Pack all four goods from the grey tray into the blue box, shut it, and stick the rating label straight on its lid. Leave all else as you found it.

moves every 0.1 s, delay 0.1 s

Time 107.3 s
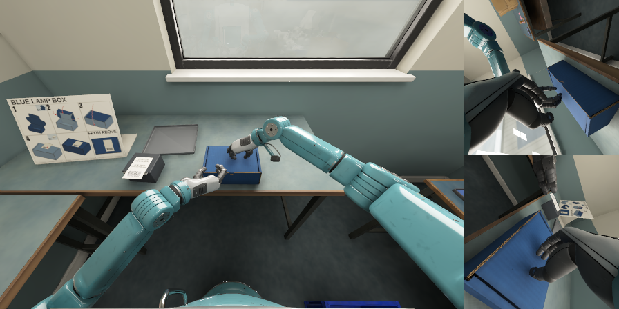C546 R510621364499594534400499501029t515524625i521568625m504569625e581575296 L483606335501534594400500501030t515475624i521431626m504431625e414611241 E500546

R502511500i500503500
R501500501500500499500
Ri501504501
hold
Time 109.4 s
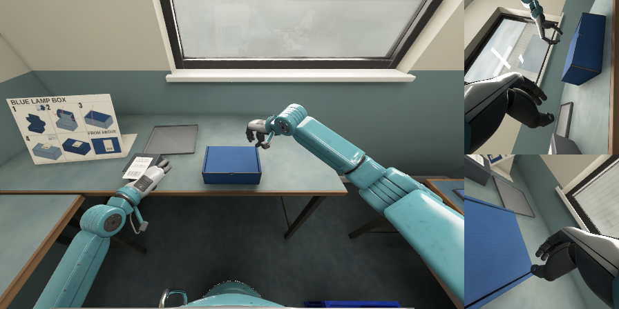C546 R525607372501599517446486583019t515530624i521564625m504566625e589576293 L437615338492564576442559444031t515476625i521431626m504431625e414610220 E500546

R514494506496524507500t500502500m500499500 L459503495496487480500e504500490
R516494507496523506500m500499500 L458502493497488480500e502499490
R518494508496523506500t500504499i500498500 L456500490497489481500e497496489
R517493508497522506500t500508498i500495499m500498499 L456498488497489483500e492494488
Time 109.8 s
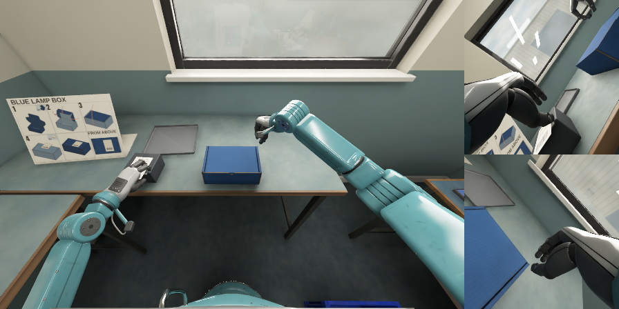C546 R531604374496599511479488597013t516533624i521561625m504562625e587577293 L420616336499570571472568433031t515476625i521431626m504431625e414610215 E500546

R511496505498514503500t500501500i500499500m501500500 L462498487498492487500e488491487
Rt499497501i500502501m500499501 L470497488499495492500
Ri500503501m500500501 L483498493
hold
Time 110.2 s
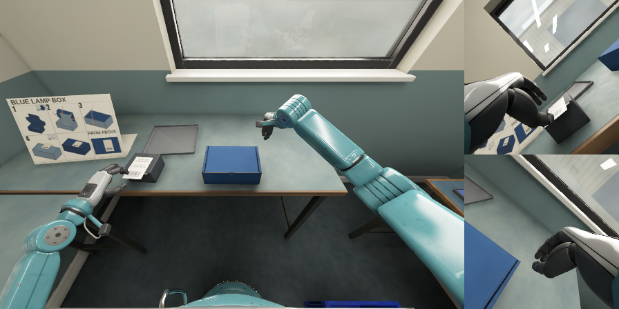C546 R536603376492599510501491600009t515536624i521559625m504561625e586577294 L404615331505572569495570428031t515476625i521431626m504431625e409606210 E500546

Rt500499500
hold
L500500500
hold
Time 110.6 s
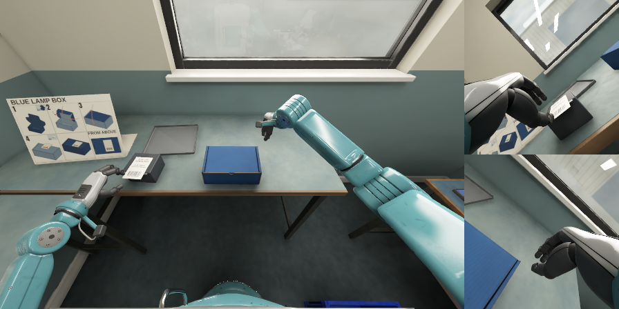C546 R536603376493599510501490600012t515533624i521560626m504561626e586577294 L403615330505572569495570428031t515476625i521431626m504431625e409605209 E500546

hold
R500500499
hold
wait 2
L500508507
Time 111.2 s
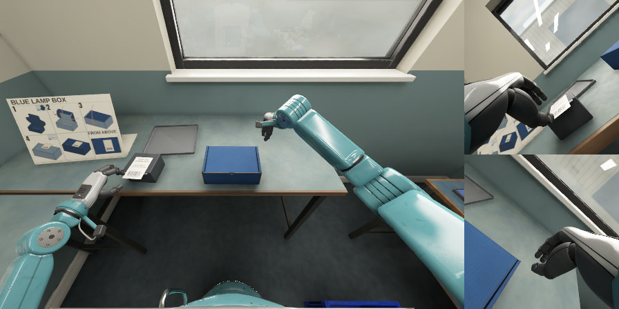C546 R536603376493599510501490600012t515533624i521560626m504561626e586577294 L403615330504572569495570428031t515476625i521431626m504431625e408605209 E500546

L500515513
L500517516
L501516515
L501514513
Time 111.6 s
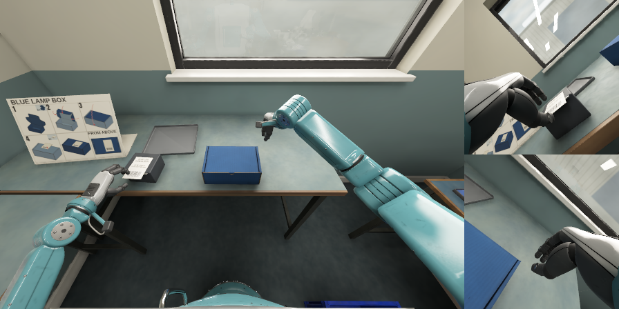C546 R536603376493599510501490600012t515533624i521560626m504561626e586577293 L403621335505572569495570428031t515476625i521431626m504431625e407606213 E500546

L500511510
L500507506
L501503504
L501501506
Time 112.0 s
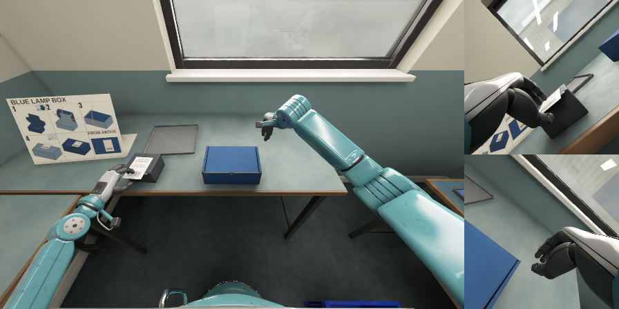C546 R536603376493599510501490600012t515533624i521560626m504561626e586577293 L403625339505572569495570428031t515476625i521431626m504431625e406606217 E500546

L501500509t500497500i500503500m500503500
L500500509t500494499m500502500
L500501507t500496500m500502500
L500500505i500502500
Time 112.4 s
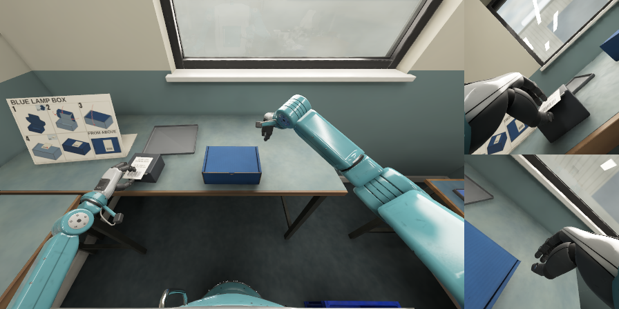C546 R536603376493599510501490600012t515533624i521560626m504561626e586577293 L403625342505572569495569428025t515473624i521433626m504433625e406607221 E500546

L500499504t500495499i500504499m500502499
L500498501t500496500i500505500m500505500
L500496498t500495500i500505500
L500496497i500504500m500504500
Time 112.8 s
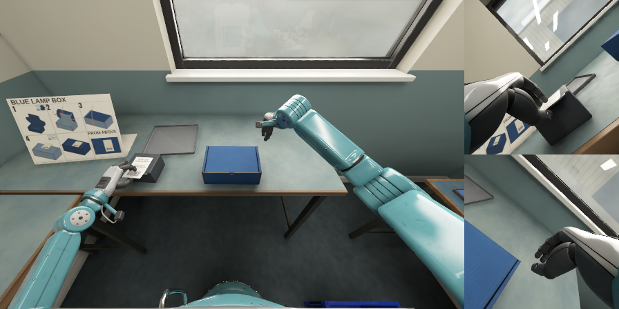C546 R536603376493599510501490600012t515533624i521560626m504561626e586577293 L403624344504572569495570428017t515469624i521437625m504436625e407607222 E500546

L500496497t500496500i500505500m500505500
L500496498t500495500i500505500m500505500
L500497499t500495500i500505500m500505500
Lt500495500i500505500m500505500
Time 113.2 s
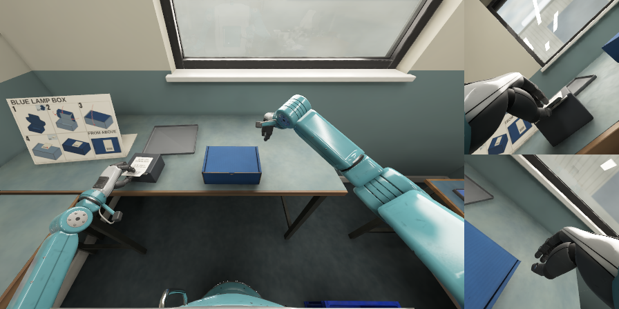C546 R536603376493599510501490600012t515533624i521560626m504561626e586577294 L403623343504572569495570428007t515464625i521443626m504442625e407608221 E500546

L500499500t500495500i500505500m500505500
Lt500495500i500505500m500505500
L500500500t500498499i500502499m500500499
Lt500493497i499505497m500501498
